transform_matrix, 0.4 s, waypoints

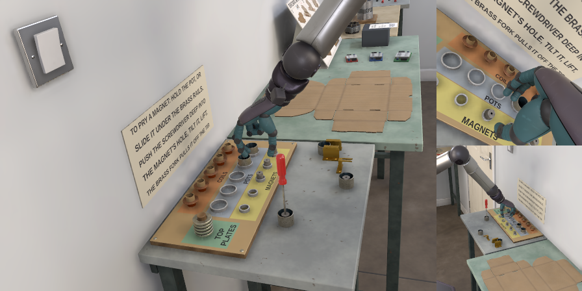R 625 -42 79, -1 1 -100, 100 10 -1, 44, tips 15 18 125, 24 76 125, 6 76 125, -10 39 64, -22 40 58. Base. Camera 242 772 554, 46 -77 -44, -88 -44 -15
matrix: -0.096 0.995 -0.008 0.625 0.995 0.096 0.007 -0.042 0.007 -0.007 -1.000 0.079; gripper: 0.044; thumb: 0.015 0.018 0.125; index: 0.024 0.076 0.125; middle: 0.006 0.076 0.125; ring: -0.010 0.039 0.064; little: -0.022 0.040 0.058
base: 0.000 0.000 0.000

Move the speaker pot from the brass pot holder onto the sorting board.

matrix: -0.097 0.995 -0.013 0.619 0.995 0.097 0.005 -0.044 0.007 -0.012 -1.000 0.077; ring: -0.010 0.040 0.066; little: -0.022 0.040 0.059
